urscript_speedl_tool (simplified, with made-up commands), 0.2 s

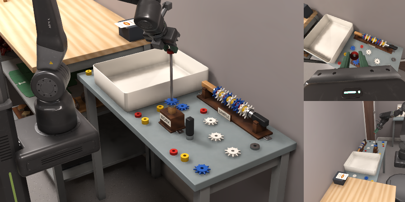R 42 660 1561, 33 75 57, 87 0 -50, 26. Base. Camera 979, -2 49 87, 100 4 0

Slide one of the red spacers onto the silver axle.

speedl(in_tool([-0.093, -0.001, 0.109, 0.00, 0.00, 0.00]), a=5)
rq_move(218)
set_base([0.000, 0.000, 0.00])
